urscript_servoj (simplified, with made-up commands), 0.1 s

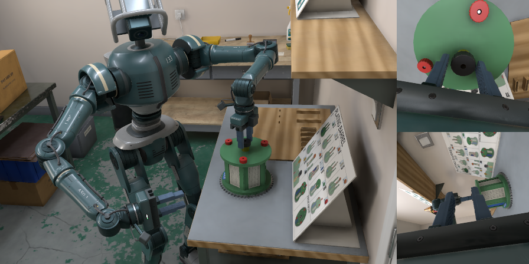R joints 65 54 -86 64 3 66 -22, 565 -239 186, 27 96 -1, -1 -1 -100, 30. L joints 95 34 -95 100 -86 87 79, 461 123 178, 1 0 -100, -24 97 0, 47. Torso joints 452. Base. Camera 1310 -680 905, -71 50 -50, 62 78 -8
right: servoj([1.1361, 0.9476, -1.4953, 1.1156, 0.0538, 1.1458, -0.3869])
right: rq_move(186)
left: servoj([1.6652, 0.5975, -1.6638, 1.7417, -1.5056, 1.5152, 1.3768])
left: rq_move(147)
set_torso([0.452])
set_base([0.000, 0.000, 0.0000])

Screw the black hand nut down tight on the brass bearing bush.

right: servoj([1.1363, 0.9477, -1.4955, 1.1161, 0.0539, 1.1458, -0.3857])
left: servoj([1.6672, 0.5946, -1.6673, 1.7401, -1.5051, 1.5154, 1.8489])
